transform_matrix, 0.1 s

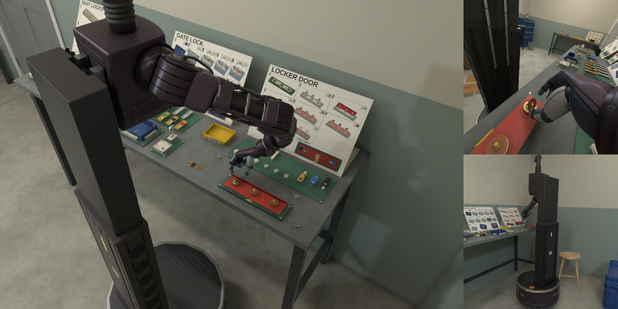R 317 -113 861, -51 -9 -85, -39 91 13, 19, tips 13 16 104, 13 61 105, 6 36 61, -8 34 55, -18 33 50. Base. Camera -311 -772 1803, 49 54 -68, 74 -67 0
matrix: -0.765 -0.392 -0.511 0.317 -0.403 0.910 -0.094 -0.113 0.502 0.134 -0.854 0.861; gripper: 0.019; thumb: 0.013 0.016 0.104; index: 0.013 0.061 0.105; middle: 0.006 0.036 0.061; ring: -0.008 0.034 0.055; little: -0.018 0.033 0.050
base: 0.000 0.000 0.000

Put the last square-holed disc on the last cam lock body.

matrix: -0.766 -0.244 -0.594 0.320 -0.226 0.968 -0.107 -0.112 0.601 0.052 -0.797 0.862; gripper: 0.024; thumb: 0.012 0.014 0.104; index: 0.012 0.065 0.105; middle: 0.006 0.036 0.062
